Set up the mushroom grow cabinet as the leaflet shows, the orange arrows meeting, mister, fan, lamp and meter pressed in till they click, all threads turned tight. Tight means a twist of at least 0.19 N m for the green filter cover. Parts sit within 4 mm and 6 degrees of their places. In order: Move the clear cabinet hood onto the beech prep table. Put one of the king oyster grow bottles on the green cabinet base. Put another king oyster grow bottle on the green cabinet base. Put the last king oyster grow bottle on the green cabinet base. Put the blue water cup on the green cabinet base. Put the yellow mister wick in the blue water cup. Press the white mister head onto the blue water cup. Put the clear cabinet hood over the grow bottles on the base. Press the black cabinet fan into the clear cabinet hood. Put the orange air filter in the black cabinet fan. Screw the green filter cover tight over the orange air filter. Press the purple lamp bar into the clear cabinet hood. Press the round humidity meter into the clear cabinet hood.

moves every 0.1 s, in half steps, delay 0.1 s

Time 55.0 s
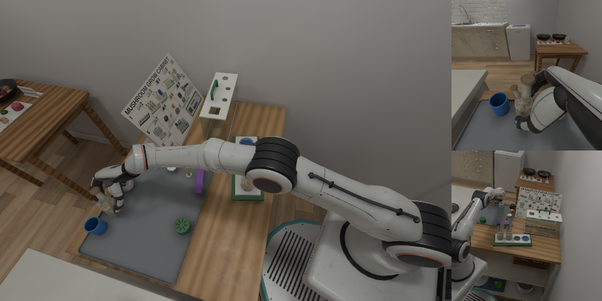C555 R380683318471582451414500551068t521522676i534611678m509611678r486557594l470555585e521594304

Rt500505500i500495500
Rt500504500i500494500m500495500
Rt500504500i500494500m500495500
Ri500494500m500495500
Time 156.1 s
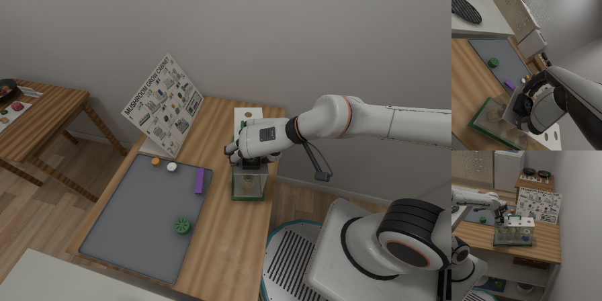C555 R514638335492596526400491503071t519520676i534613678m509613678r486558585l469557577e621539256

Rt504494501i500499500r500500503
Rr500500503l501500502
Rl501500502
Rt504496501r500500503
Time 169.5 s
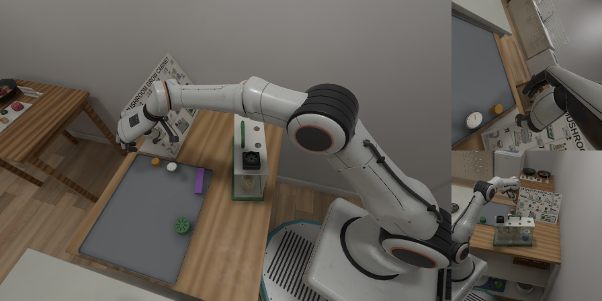C555 R414657367484594530406495467059t521527677i533607678m509607678r486557594l470556585e540568313

R502578500t500504500i500499500m500498500
R504586499t501510499i500495500m500495499r500500497l500500497
R504584499t500501500i500499500m500499500r501500500l500499500
R504576499t500497500i500499500r500500501l500500501
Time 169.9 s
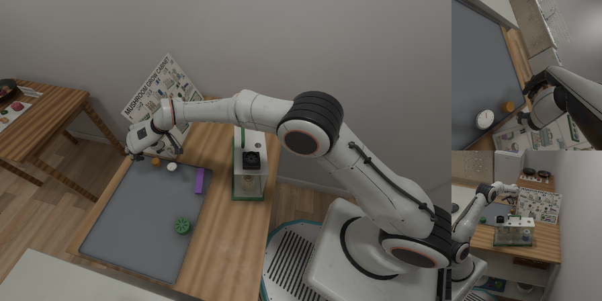C555 R414677368485594530406495467044t522536676i533602678m509602677r486557592l470555583e535576315

R502564500t499493501r500500502
R502546500
R502532500
R502514500
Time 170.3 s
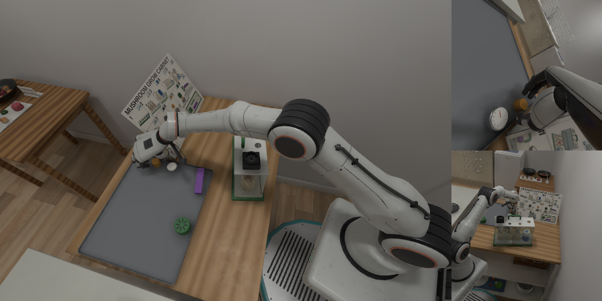C555 R414688368485594530406495467052t521530677i533604678m509603678r486557594l470556585e533580316

hold
hold
hold
Rt500506500i500496500m500495500
hold
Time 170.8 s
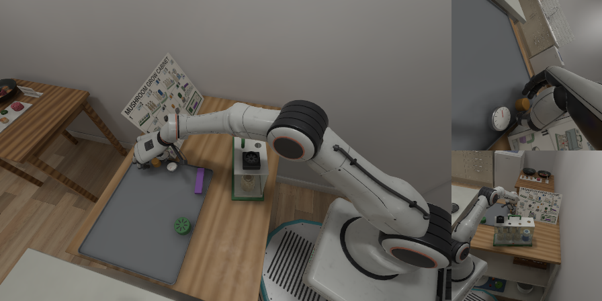C555 R414689367484594530406495467051t521530677i533603678m509603678r486557594l470556585e533581317

Rt500506500i500496500m500495500
Rt500505500i500496500m500495500
Rt500504500i500496500m500495500
Rt500504500i500496500m500495500
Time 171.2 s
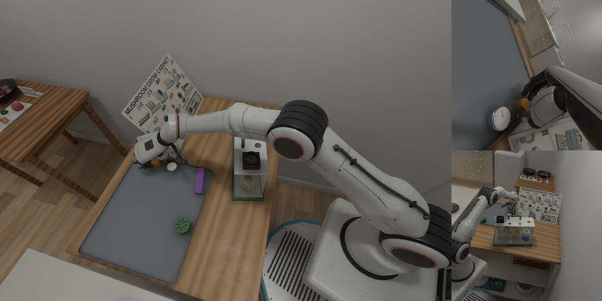C555 R414689367484594530406495467037t521538677i533597678m509595678r486557594l470556585e533581317

Rt500504500i500496500m500495500
Rt500505500i500496500m500495500
Rt500505500i500496500m500495500
Rt500499500i500496501m500500499
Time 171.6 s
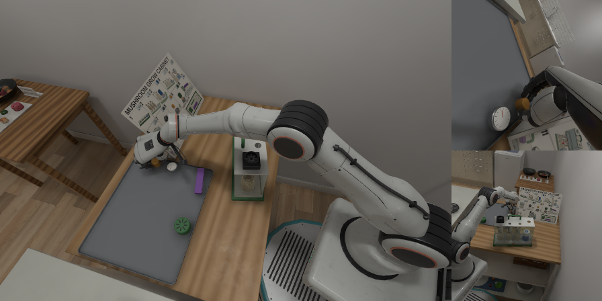C555 R414689367484594530406495467029t522541677i533592678m509591679r486557594l470556585e533581317

Ri500496500m500500499
Rt500505499i500500499m500497499
Rt501513497i500498499m500494499r500500497l501500497
Rt501515497m500493499r500500496l501501496
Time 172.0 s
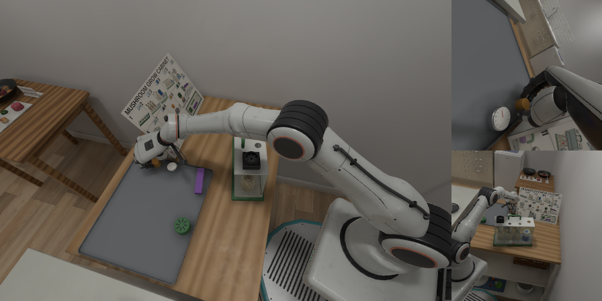C555 R414689367484594530406495467029t521540677i534591678m509591678r486557594l470556585e533581317

Ri499496499m499493498r500500496
Rr500500496l501501496
Ri499495498m499492497r500500496
Rr500500496l501501497
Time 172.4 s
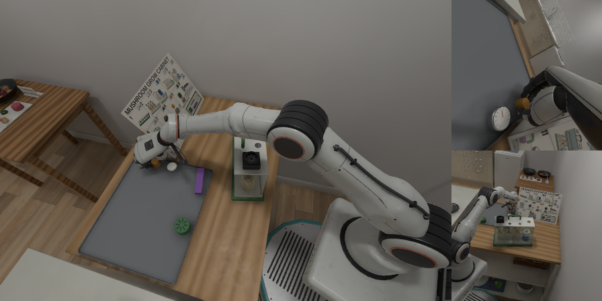C555 R414689367484594530406495467027t522543677i533591678m508591678r486557588l470557579e533581317

Rr500501496l500501497
R502484500500498500500
R502454500r500501496l500501497
R502422502500496500500t500513496r499501496l500501497
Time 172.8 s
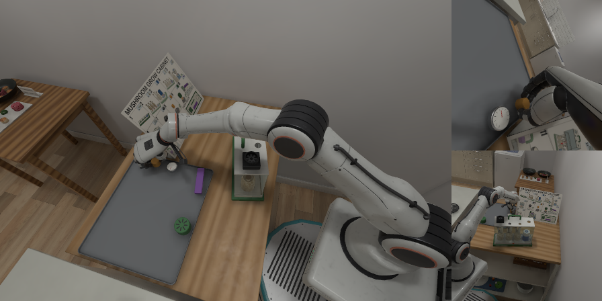C555 R414687367484594530406495466027t522542677i533591677m508590678r486558584l470558576e533580317

R504400501500492500500t500514496m500492497l500501497
R506388501500490498500i499495499r499502498l500501497
R510384498498490498500t500516496i499494499m500491497r500502498
R516384496498490498500
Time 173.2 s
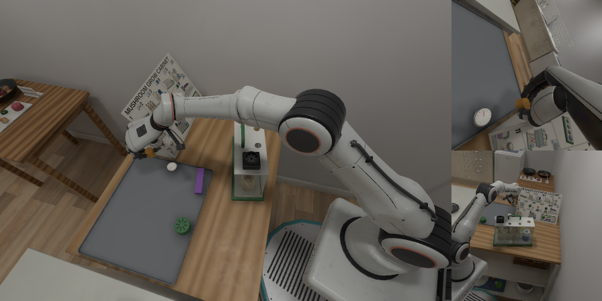C555 R414662367482594529409495460027t522543677i533591678m509590678r486560580l469559572e539571315

R523390492498490498500m500491496r500502499
R535394489498488500500
R548396486498488500500
R562408482498490498500
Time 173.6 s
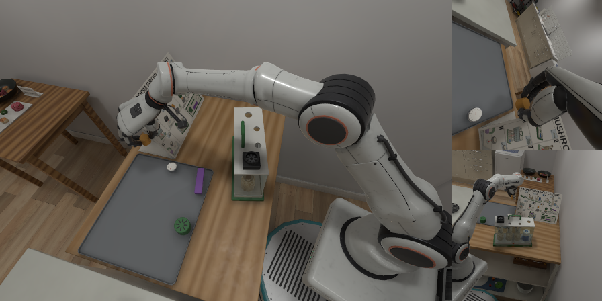C555 R420642365479594528412494453027t522543677i533591678m509590678r486561579l469559572e544564313

R574418478497490496500
R585430475497488496500
R595444471498488498500
R602460468497488496500
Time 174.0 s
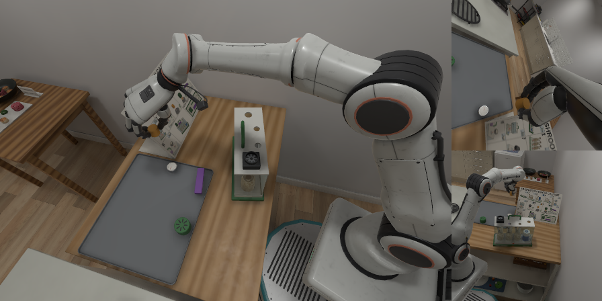C555 R438625360476594525417493445027t522543677i533591678m509590678r486561579l469559572e561548305

R606472467497490496500
R608482465497490496500
R608490465497488496500
R608496467497488494500
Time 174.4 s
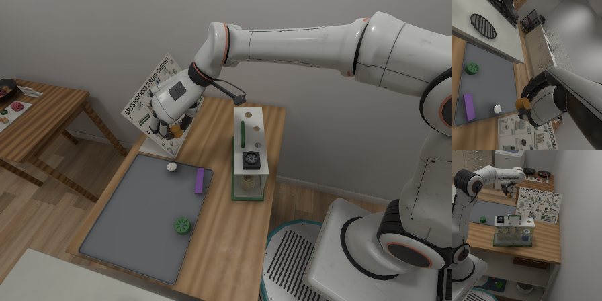C555 R458620354474594524421493440027t522543677i533591678m509590678r486561579l469559572e574541298

R610498467497488494500
R610500465497488494500
R610500465497488496500
R608500467497488496500
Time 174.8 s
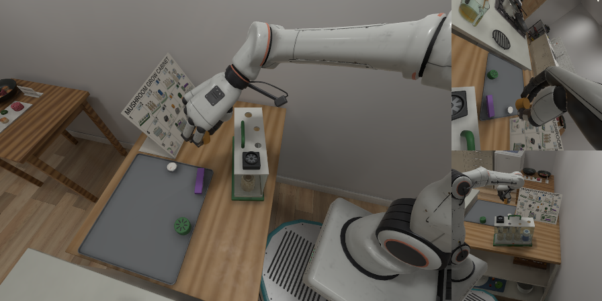C555 R481620346473594521426494433027t522543677i533591678m509590678r486561579l469559572e588535288

R608500467497488494500
R606500467497490494500
R604502468497490494500
R589510472497490494500
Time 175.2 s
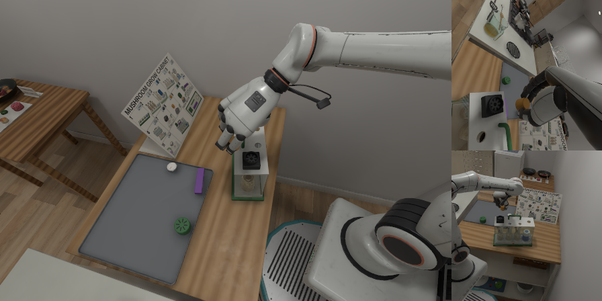C555 R504620339471594519432494427027t522543677i533591678m509590678r486561579l469559572e600534276

R560522481497492494500
R533526491
R512514496
hold
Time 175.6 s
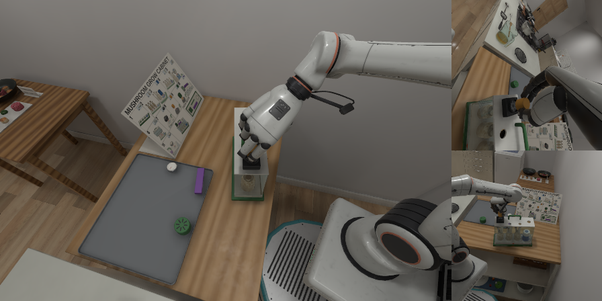C555 R515624336471594517435494424027t522543677i533591678m509590678r486561579l469559572e604534269

hold
hold
hold
hold
R500500500
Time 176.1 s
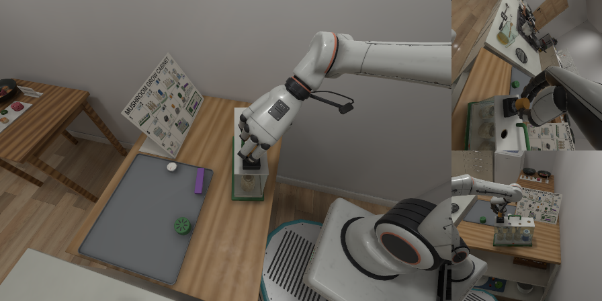C555 R515624336472595517435494424027t522543677i533591678m509590678r486561579l469559572e604534270

R500502500
hold
hold
hold
R502508500500500502500
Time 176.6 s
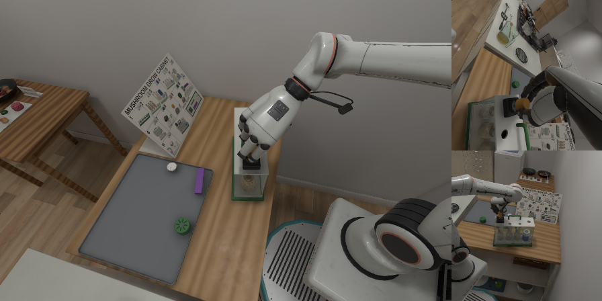C555 R515624336472595517435494424027t522543677i533591678m509590678r486561579l469559572e604534270

R500518500501500504500
R500522500
R500520500
R502512500
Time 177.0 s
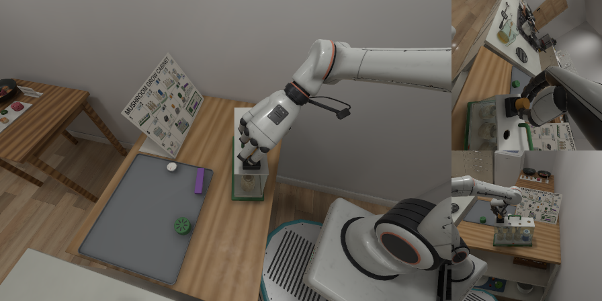C555 R515628336471594517435494424027t522543677i533591678m509590678r486561579l469559572e603534271

hold
hold
hold
Rt500511497i500495498m500492497
Rt500504499i500498499m500497499
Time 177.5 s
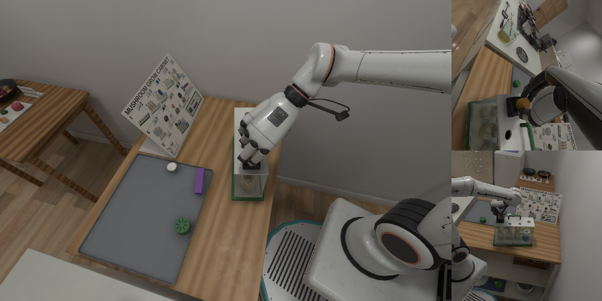C555 R515629336471594517435494424027t522542677i533591678m509590678r486561579l469559572e603534271

R502500500t500499500i500501500m500501500
Rt500499500i500502500m500502500
Rt500499500i500503500m500502500
Rt500498500i500503500m500502500
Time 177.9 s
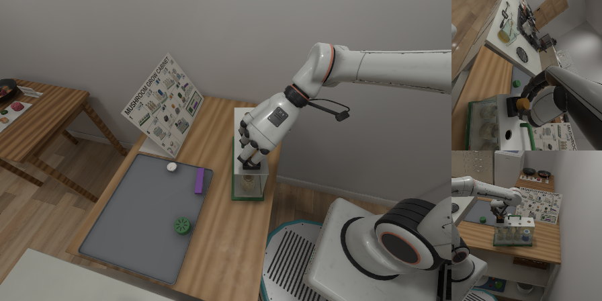C555 R515629336471594517435494424030t521540677i534592678m509592678r486561579l469559572e603534271

Rt500494500i500506501m500505500r500499502l500499502
Rt500491500i500508501m500509500r500500505
Ri500506500r500498505l500499506
Rr500497509l501497509
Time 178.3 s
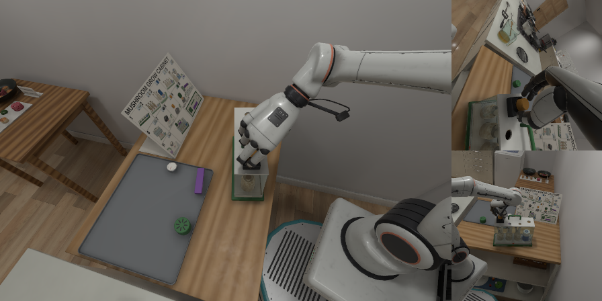C555 R515629336471594517435494424047t521532677i534601678m509601678r486560584l469558575e603534271

Rm500501500
Rr500501505l500500504
Rr500500503l501500503
Rr500500503
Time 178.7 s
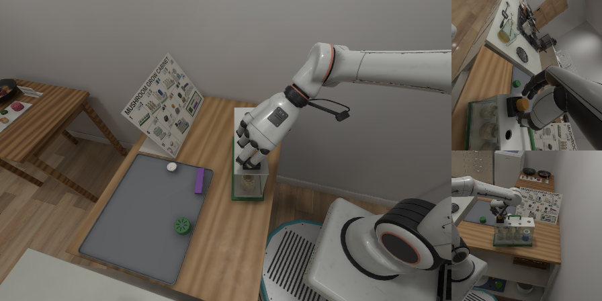C555 R515629336471594517435494424049t521531677i534601678m509602678r486559590l469556582e603534271

hold
Rr500499502
hold
R500494500t500498500i500503500m500502500
R498470498t500492500i500508500m500508500
R491446495500502498500t500487500i500513500m500513500
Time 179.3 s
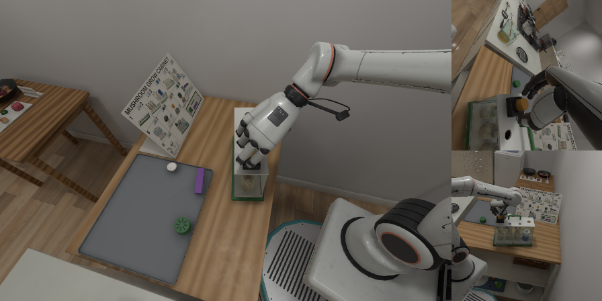C555 R515626336471594517435493424054t521529677i534604678m509604678r486557594l470556584e604534270

R462446478497502494500t500487500i500513500m500513500
R431460460495504493500
R411480449495504493500
R405492446495504495500
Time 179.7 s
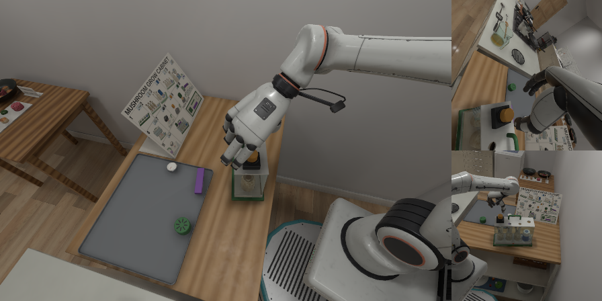C555 R505618330476596516433495426079t521517677i534617678m509617678r486557594l470556584e605534271

R402498444495504495500
R404500444495504495500
R404504444493504497500
R404510444493504497500
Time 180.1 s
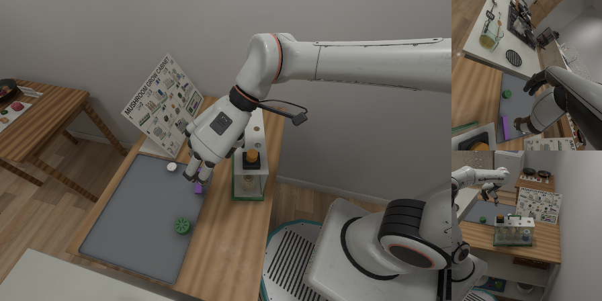C555 R485618318484598513430498428080t521516677i534617678m509617678r486557594l470556584e598534278

R407526446493504497500
R415542450494504499500
R424562455494504499500
R435576461493504497500
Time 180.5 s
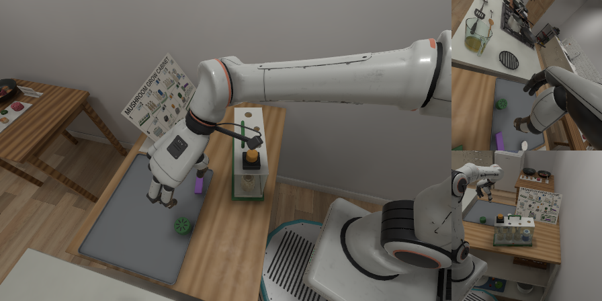C555 R465625306489599509428499431080t521516677i534617678m509617678r486557594l470556584e585535284

R447592470493504497500
R460600478493504497500
R474604486493506497500
R482608491493506497500
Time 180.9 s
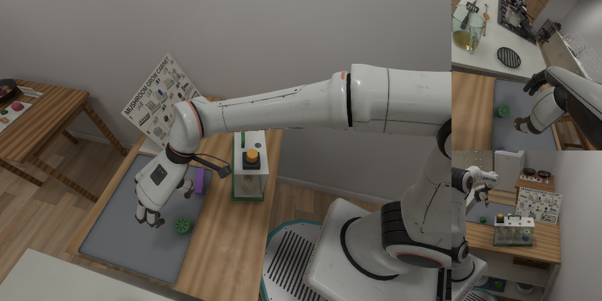C555 R455645300495600505426500433080t521516677i534617678m509617678r486557594l470556584e570540288

R491610495495504497500
R498602498496504499500
R500586500496504499500
R502566502496504499500
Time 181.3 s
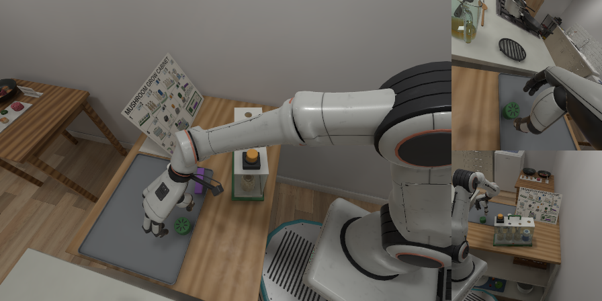C555 R452670298500600501423501436080t521516677i534617678m509617678r486557594l470556584e555548293

R504534501
hold
R504498501
hold
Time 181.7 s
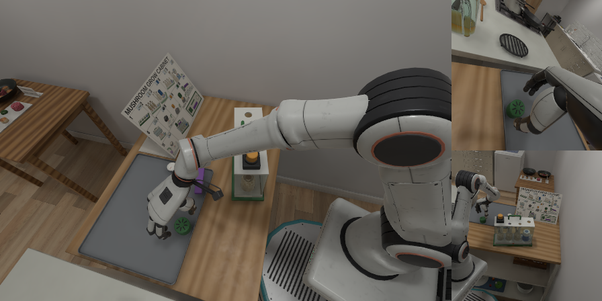C555 R452674298500600500423500437080t521516677i534617678m509617678r486557594l470556584e553549294

hold
hold
hold
R504498501
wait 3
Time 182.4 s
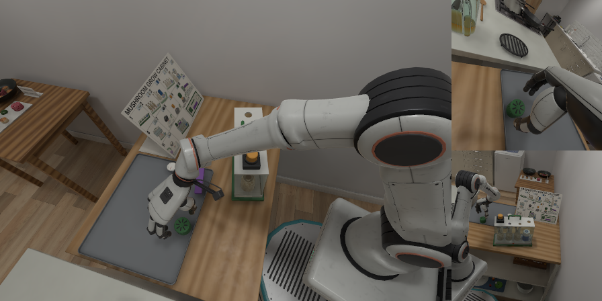C555 R453674298500600500423500437080t521516677i534617678m509617678r486557594l470556584e553549294

R502516500t500504500i500499500m500499500
R502538500t500508499i500497500m500497499r500500498l500500499
R502550500t500503500i500499500m500499500r499500500l500500501
R502550500t500506499i500497500m500497499r500500498l500500499
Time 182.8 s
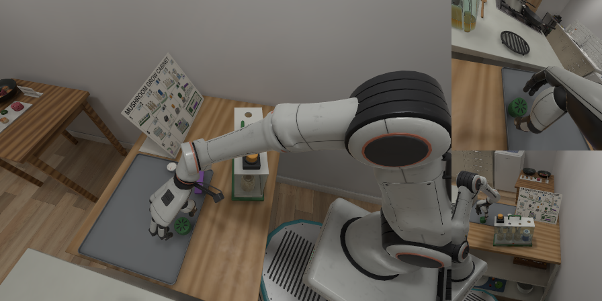C555 R452680298501600500423500437073t521521676i534616678m509615678r486557593l470556584e551551295

R502542500t500497500i500499500m500499500r500500501l500500501
R502532500m500499500
R502514500
hold
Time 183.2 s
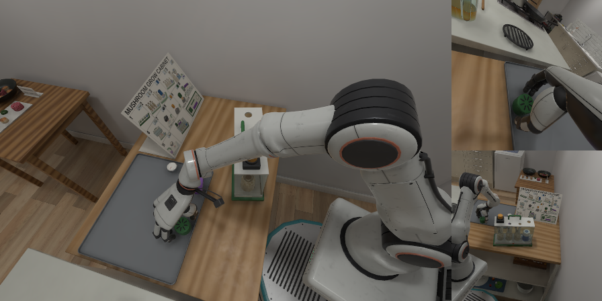C555 R452689298501600500423500437073t521519676i534614678m509614678r486557594l469556585e546555297

hold
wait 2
Rt500505500i500495500m500495500
hold
Ri500495500m500495500
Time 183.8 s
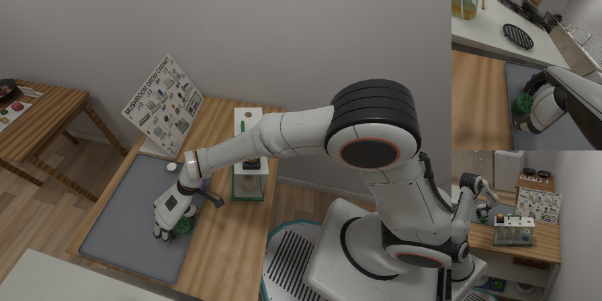C555 R452688298500600500423500437072t521520676i534614678m509613678r486557594l469556585e546555297

Rt500504500i500495500m500496500
Ri500495500m500496500
Rt500503500i500495500m500496500
Rt500503500i500495500m500496500
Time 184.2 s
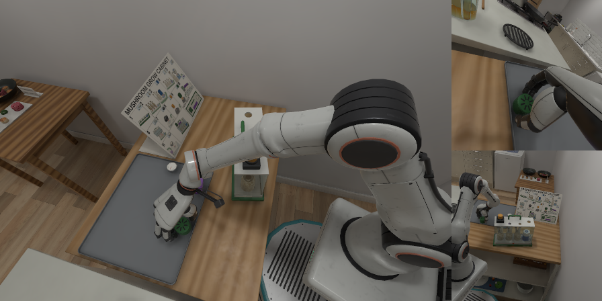C555 R452688298500600500423500437059t521526676i534606678m509606678r486557594l469556585e546555297

Rt500504500i500495500m500496500
Rt500504500i500495500m500496500
Rt500504500i500495500m500496500
Rt500499500i500501500m500496500
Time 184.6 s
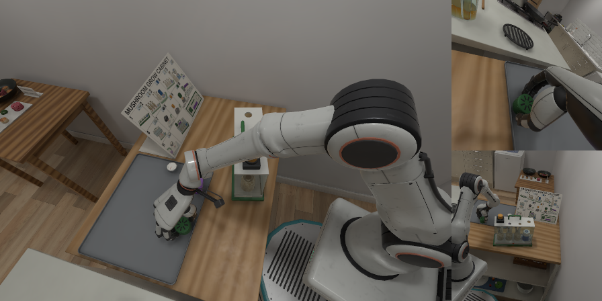C555 R452688298500600500423500437051t521529677i534601678m509602678r486557594l469556585e546555297

Rt500501500i500499500m500501500
Rt501508499i499496499m500498499r500500498l501500499
Rt501516497i499492498m500495498r500500496l501501496
Rt501520496i499490498m500492498r500500496
Rr500500496l501501496
Ri499490498m499491498r500500496l501501497
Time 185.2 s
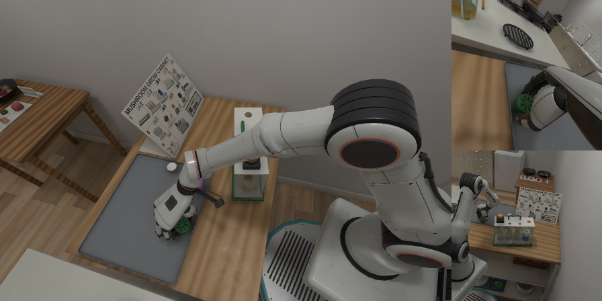C555 R452688298500600500423500437048t521531676i534600678m509601677r486557590l470557581e546555297

Rr500500496l501501497
Rr500501496l500501497
Rr500501496l500500497
Rr500501496l500500497
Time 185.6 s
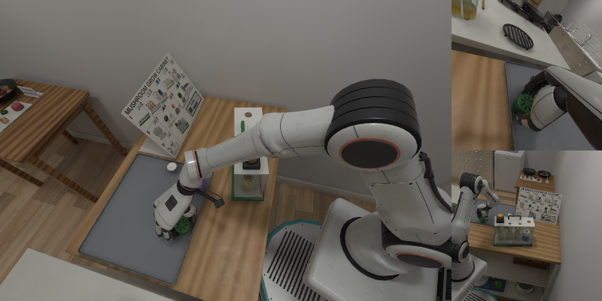C555 R452688298500600500423500437048t521531676i534600678m508600678r486557585l470558577e546555297

R502482500r499501496l500501497
R502456500
R502424500500504500500r499502498l500501498
R504402501500508500500
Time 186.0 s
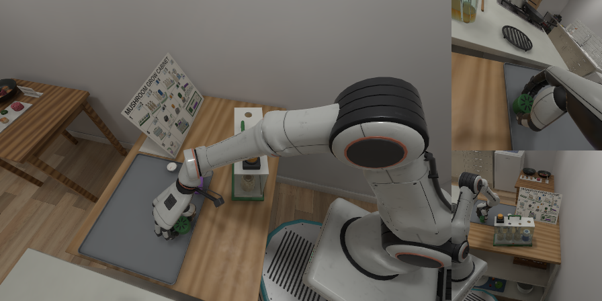C555 R452684298500600500423500437048t521531676i534600678m508600678r486558581l469559574e548553296

R504390501500510500500
R504390501500512498500r500502499l500500499
R507388503500512498500
R511388504500510498500
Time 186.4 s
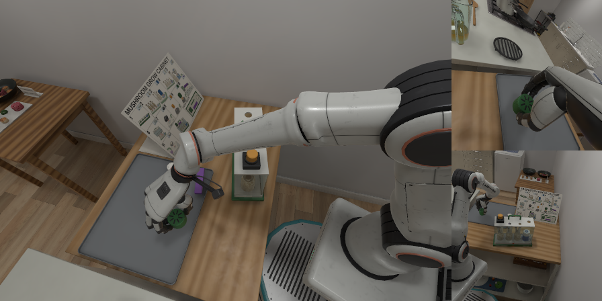C555 R453659298500600500417500444047t521531676i534600678m508600678r486560580l469559573e563543290

R518388509500510500500
R525390514500512500500
R535394519500512498500
R546402525500512498500
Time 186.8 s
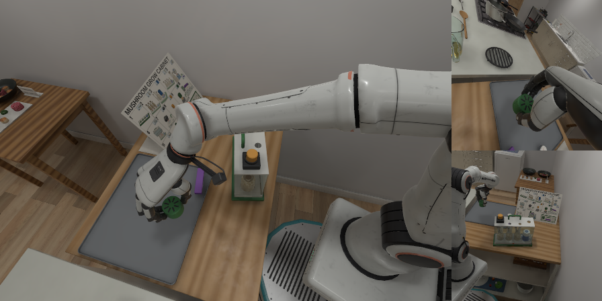C555 R455639300499600500413499450047t521531676i534600678m508600678r486561580l469559572e573539287

R560412535500512498500
R574426543500510498500
R582446548499510496500
R589462553499510496500
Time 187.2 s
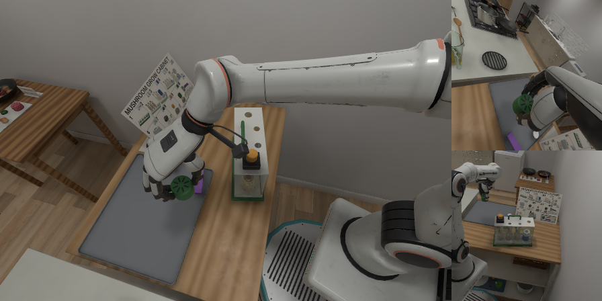C555 R467620307498600500409499458047t521531676i534600678m508600678r486561580l469559572e587535282

R594478556499512496500
R598490558499512496500
R598498558501510496500
R596500556501510496500
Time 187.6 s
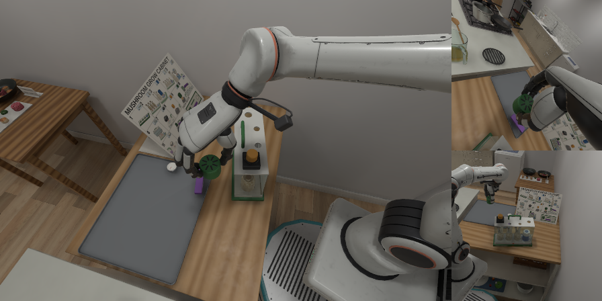C555 R489614320498600500406498467047t521531676i534600678m508600678r486561580l469559572e602534275

R596502558499510496500
R596502556499510496500
R578508547501510496500
R553522530501506496500
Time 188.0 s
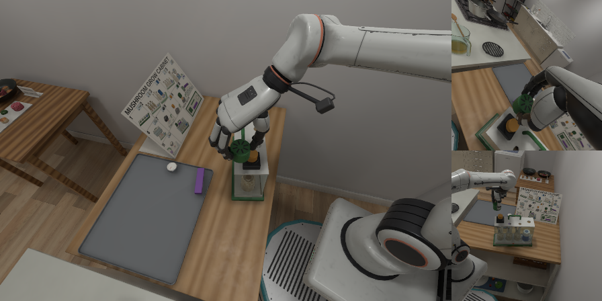C555 R509614333498600500403498474047t521531676i534600678m508600678r486561580l469559572e607534268

R529526518
R511516508499502496500
hold
hold
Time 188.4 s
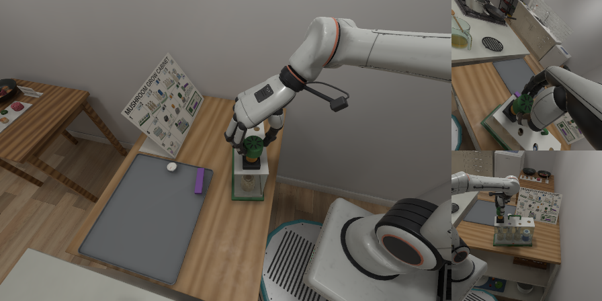C555 R514618336499600499403499477047t521531676i534600678m508600678r486561580l469559572e606534268

hold
R500506500502500498500
R500516500
R502520500
